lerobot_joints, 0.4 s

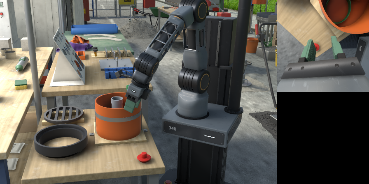R joints 14 1 127 -25 49 -95, 386 -144 188, 3 -34 -94, -99 -11 1, 44. Torso joints 384. Base. Camera 1423 443 668, -83 -45 -33, -47 88 0
{"j1.pos": 14.1, "j2.pos": 0.7, "j3.pos": 126.6, "j4.pos": -25.2, "j5.pos": 48.7, "j6.pos": -94.7, "grip.pos": 46, "t1.pos": 384.3, "forward.pos": 0.0, "left.pos": 0.0, "turn_left.pos": 0.0}

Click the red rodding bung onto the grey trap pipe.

{"j1.pos": 3.1, "j2.pos": 6.0, "j3.pos": 130.8, "j4.pos": -44.2, "j5.pos": 34.3, "j6.pos": -90.9, "grip.pos": 46, "t1.pos": 384.2, "forward.pos": 0.0, "left.pos": 0.0, "turn_left.pos": 0.0}
